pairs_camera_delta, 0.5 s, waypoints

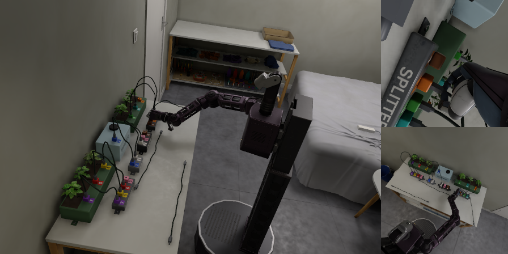R -253 -87 1833, -43 -36 83, -90 6 -44, 0, tips 12 32 90, 16 45 93, 6 38 53, -8 36 47, -18 35 42. Base. Camera 1075, 12 -82 -57

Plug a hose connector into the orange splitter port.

position x=+0 y=-2 z=-1 rotation rx=+0.2 ry=+0.2 rz=-0.3 thumb thumb_x=+4 thumb_y=+5 thumb_z=-2 index index_x=+1 index_y=-4 index_z=-5 middle middle_x=+0 middle_y=-1 middle_z=+4 ring ring_x=-1 ring_y=+0 ring_z=+3 little little_x=+1 little_y=-2 little_z=+2 | base forward=+0 left=+0 turn_left=+0.0
